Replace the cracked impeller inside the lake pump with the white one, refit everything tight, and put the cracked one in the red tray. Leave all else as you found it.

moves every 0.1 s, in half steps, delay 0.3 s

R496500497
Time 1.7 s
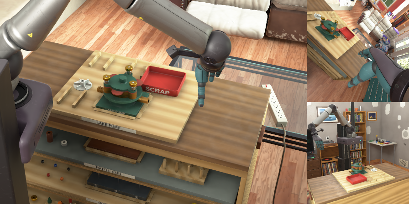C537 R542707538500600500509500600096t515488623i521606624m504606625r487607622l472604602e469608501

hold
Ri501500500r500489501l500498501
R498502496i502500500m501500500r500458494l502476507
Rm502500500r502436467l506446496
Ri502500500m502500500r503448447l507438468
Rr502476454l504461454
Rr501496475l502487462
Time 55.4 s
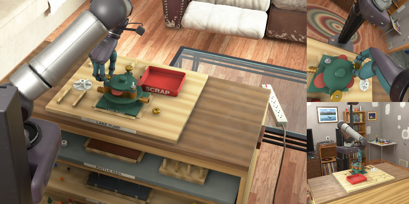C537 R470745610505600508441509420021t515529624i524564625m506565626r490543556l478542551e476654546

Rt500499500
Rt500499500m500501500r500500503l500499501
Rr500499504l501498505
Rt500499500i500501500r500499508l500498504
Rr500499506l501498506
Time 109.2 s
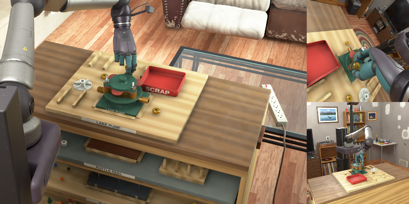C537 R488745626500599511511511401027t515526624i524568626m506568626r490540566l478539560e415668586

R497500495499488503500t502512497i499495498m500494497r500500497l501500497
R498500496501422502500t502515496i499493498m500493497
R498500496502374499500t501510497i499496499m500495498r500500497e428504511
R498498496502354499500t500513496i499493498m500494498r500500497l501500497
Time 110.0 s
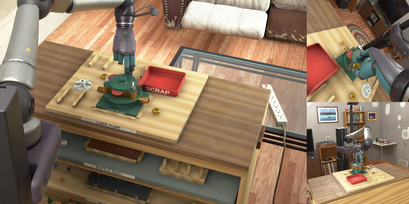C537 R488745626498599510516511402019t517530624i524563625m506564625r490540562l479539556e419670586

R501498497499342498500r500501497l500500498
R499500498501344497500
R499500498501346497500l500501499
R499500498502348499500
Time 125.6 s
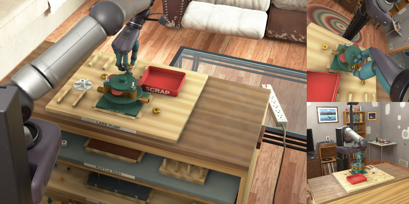C537 R488744625504600508444509417024t515528624i524566625m506567625r490543556l478542551e474667560

Rt501512498i499494499
Rt501512497r500500497l500500498
Rt501513496m500495498l500500498
R497498495t501515496i499494498m500494498r500501497l500500498
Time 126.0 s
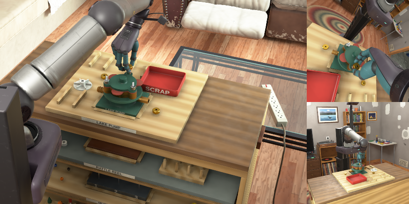C537 R488744625505600508445509417020t515529624i524563625m506565625r490541561l479540555e473667561

R497494495t501516495i499493498m500493498l500501498
hold
Rt501512496i499495498m500495498r499501498l500501499
Rt501512497l500501499
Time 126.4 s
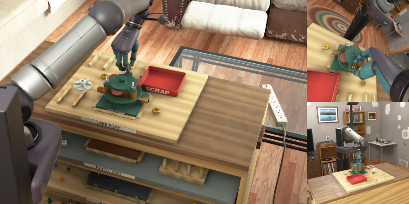C537 R488744625505600508445509417019t515530624i524563625m506565625r490541558l479540553e473667561

Rr499501499
Rr500501499
hold
R497488495500502500500
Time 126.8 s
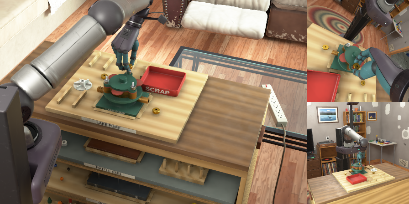C537 R488744625505600508445509417019t515530624i524563625m506565625r490542556l478542551e473667561

R497470495500506500500
R501444493500530500500
R505424491500562500500
R521414483500592500500
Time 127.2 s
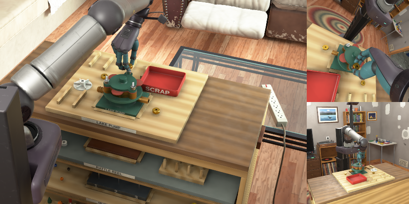C537 R488743625505600507445509417019t515530624i524563625m506565625r490543556l478542551e473667561

R540414473503612501500t501514496i499493498m500493498
R564434462503624501500t501516495i499492498
R582464453501628502500t501517495m499492498
R591500448501630502500m499492497
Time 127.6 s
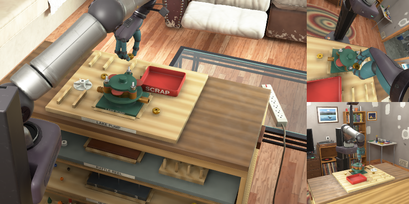C537 R490731624508600505420509441019t515530624i524563625m506565625r490543556l478542551e474663557

R591528450500630500500
R587550450500630500500
R582566453502630499500
R574578456502628499500
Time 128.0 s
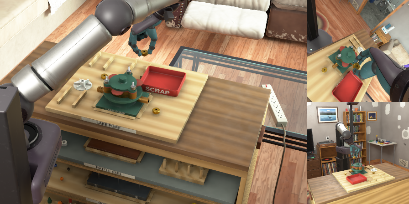C537 R504725618509600499401509509019t515531624i524563625m506565625r490543556l478542551e480657543

R568588462502628499500
R559594466502628499500
R551602468502630499500
R542606472501630497500
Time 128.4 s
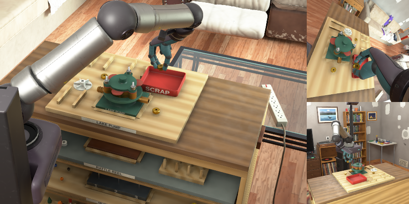C537 R517736611506600493432510573019t515531624i524563625m506565625r490543556l478542551e483652529

R533612477499630498500
R522606482499618498500
R512596488501600497500
R505574491501570497500
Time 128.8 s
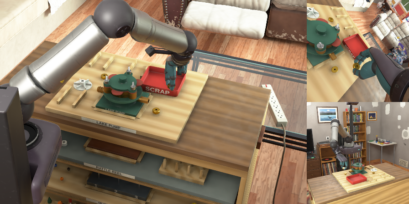C537 R526752606499600490499510600019t515531624i524563625m506565625r490543556l478542551e481648524

R499554494t501514496
R498532496t500507498i499497499m500497499
R496518497499504498500t500499500i500501500m500501500
Rt500498500i500503500m500503500
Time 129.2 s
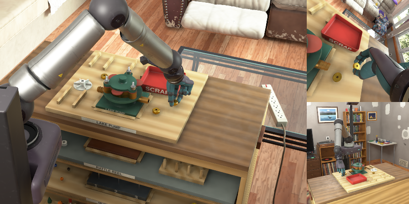C537 R528767605494600492551509586019t515531624i524563625m506565625r490543556l478542551e477648534

Rt500496500i500504500m500504500
Rt500493500i500508500m500507500r500499502l500499501
R497502495t500493500i500506500m500504500r500498506l500499503
Rt500496500r500499504l500499503
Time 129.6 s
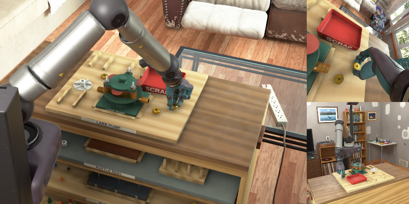C537 R528770605495600492554509584023t515528624i524565625m506567625r490543556l478542551e477650537

Rr500498504l501498506
R498500496m501500500r500499505l500499503
R498498496l500500503
Rr500501503l500500502
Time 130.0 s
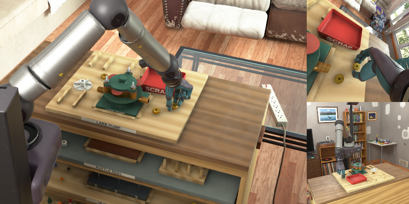C537 R528770604495600492554509584035t515522624i524572625m506572625r490541560l478541554e477650537

Rr500500502
hold
Rr500500501l501500501
hold
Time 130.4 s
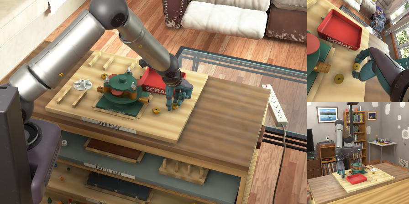C537 R528770605495600492554509584035t515522624i524572625m507572625r490540565l478539558e477649537

hold
R498482496
R496458496502500499500t500501500m500499500
R489426496504500498500t500506499i500497499m500497499r500500499
R477406498507500496500t500501500i499500500m500499500r499500500
R458394501507500496500t500506499i499497500m500497499r500500499
R436392505509500496500t500498500i500500501m500500501r500500501
